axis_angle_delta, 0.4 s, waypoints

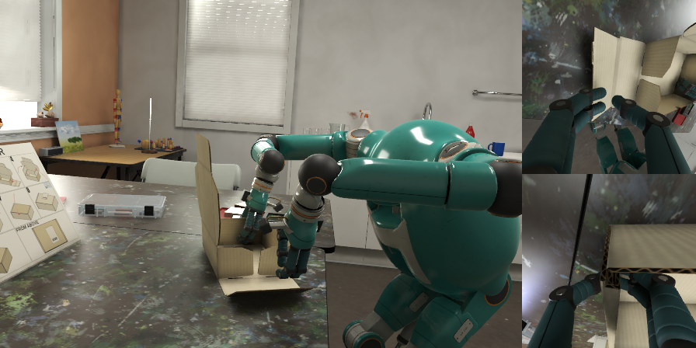R 515 -138 771, 31 -6 -95, 0 100 -6, 4, tips 0 -7 142, 12 15 144, -12 14 143. L 537 264 833, 3 -49 -87, 1 -87 49, 7, tips 0 13 145, 12 -12 146, -12 -12 147. Base. Camera 854 1056 1144, -30 -94 -15, -95 30 6

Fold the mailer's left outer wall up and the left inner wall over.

right position: 0.0 0.0 -0.9; rotation: -0.07 1.00 -0.01 0.8; gripper: 0.0; thumb: 0.0 1.5 -0.8; index: 0.0 -0.7 -0.2; middle: 0.0 -0.9 -0.3
left position: -0.1 3.9 -5.3; rotation: -0.98 0.15 -0.10 5.1; gripper: 0.8; thumb: 0.0 0.0 0.0; index: 0.0 0.0 0.0; middle: 0.0 0.0 0.0
base: 0.0 0.0 0.0
